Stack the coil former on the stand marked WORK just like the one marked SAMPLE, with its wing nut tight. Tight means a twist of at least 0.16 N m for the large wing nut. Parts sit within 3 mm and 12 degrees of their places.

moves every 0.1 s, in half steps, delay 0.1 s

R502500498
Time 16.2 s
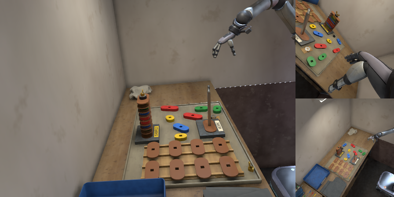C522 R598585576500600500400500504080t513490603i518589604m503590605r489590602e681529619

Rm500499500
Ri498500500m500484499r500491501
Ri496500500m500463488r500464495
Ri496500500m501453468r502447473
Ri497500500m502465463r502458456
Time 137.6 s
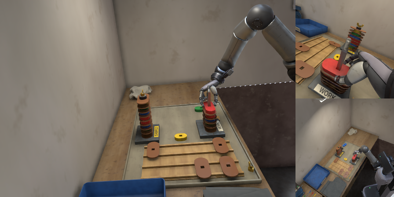C522 R561623511496585447400499507027t512512604i513565606m505538553r492536547e606532490

R504410518t500490500i500510500m500499504r500499504
R505384508t501492500m500498506e548468454
R506374477m500499506r500499504e560466428
R505382443500498498500m500500505r500499504e566472408
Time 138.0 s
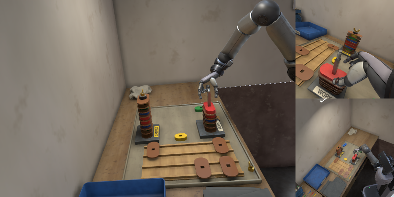C522 R561612514496585447400499507038t512504604i512574606m505536556r492535550e611528487

R506414405m500501504r500499504e567482396
R506452381e563494392
R505504375r500500502e546508404
R503550379r500500501e523518420
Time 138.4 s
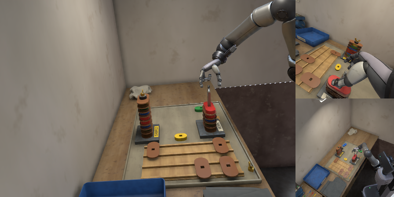C522 R562597502497585448400500506041t513502604i512576606m505537562r492534554e621524471

R503588395500500500500e497528442
R502610411502498500500e472534456
R503624425e453542468
R504630433e439552473
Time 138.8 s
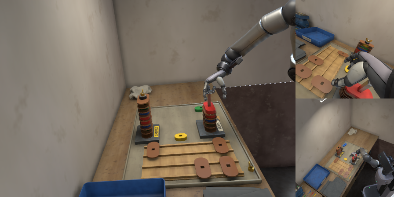C522 R562607485497585448400500506042t513502604i512576606m505537562r492534555e622528460

R505634441e430562476
R505632447
R506616457
R505592467
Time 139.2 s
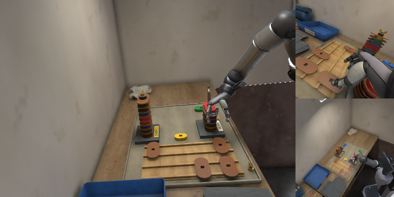C522 R562628475497585448400500505042t513502604i512576606m505537562r492534555e612537456

R504558480
R503530490
hold
hold
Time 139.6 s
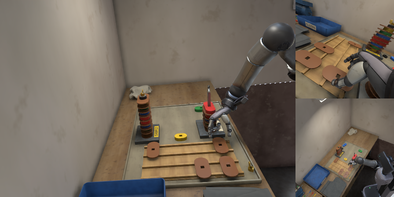C522 R563640471497586448400500505042t513502604i512576606m505537562r492534555e605545455

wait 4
R502496500
hold
hold
hold
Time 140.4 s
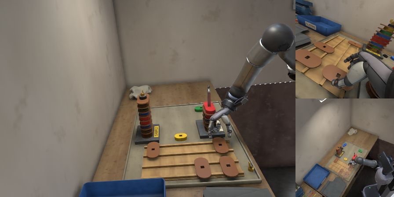C522 R563640471497585448400500505042t513502604i512576606m505537562r492534555e605545455

R502520500t500502500i500498500
R502540500t500505500i500496500
R502556500t500502500i500499500
R500556500t500504500i500497500
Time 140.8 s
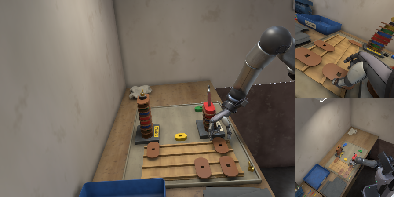C522 R563644471497586448400500505037t513505604i513573606m505537562r492534555e604547455

R502542498500502500500t500499500i500501500
hold
hold
hold
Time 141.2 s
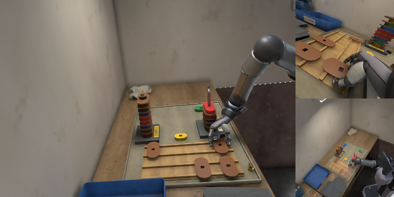C522 R563650471497585448400500506038t513505604i513574606m505537562r492534555e599553455

hold
Rt500504500i500497500
Rt500505500i500496500
R502498500t500505500i500496500
Rt500504500i500496500
Rt500501500i500499500
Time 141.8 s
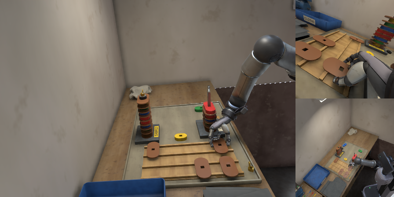C522 R563650471497585448400500506033t513508604i512571606m505537562r492534555e599553455

Rt500505500i500495500m500500499r500500499
R502494500t501507500i501493500m500500497r500500497
R498470496i501492500
R493440495t501507499m500500497
R492404497m500500497r500500498
R493378507r500500498
